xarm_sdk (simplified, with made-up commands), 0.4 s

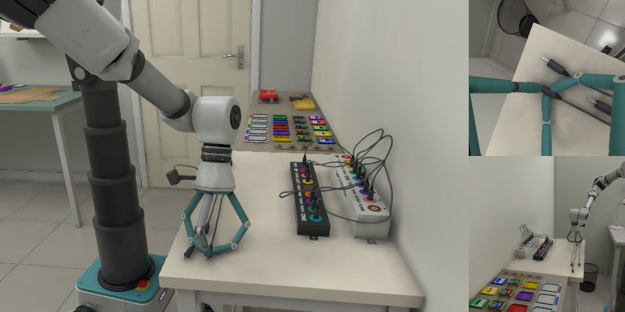R 430 -324 -16, 2 -35 -94, -5 93 -35, 13, tips 0 -15 168, 12 6 167, -9 5 168. Base. Camera 611 -817 426, -24 90 -38, 97 25 0
arm.set_servo_cartesian([430.0, -324.0, -15.8, -159.4, 0.2, -177.1])
arm.set_gripper_position(64)
arm.move_thumb(0.0, -15.1, 167.5)
arm.move_index(12.2, 5.8, 167.5)
arm.move_middle(-9.1, 4.6, 167.9)
base.move(0.0, 0.0, 0.0)

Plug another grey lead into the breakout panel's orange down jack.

arm.set_servo_cartesian([429.8, -325.7, -0.6, -159.2, 0.2, -177.1])
arm.set_gripper_position(0)
arm.move_thumb(0.0, -2.3, 161.4)
arm.move_index(0.4, 0.3, 160.8)
arm.move_middle(2.0, -1.2, 160.4)
base.move(-0.2, 0.0, 0.0)
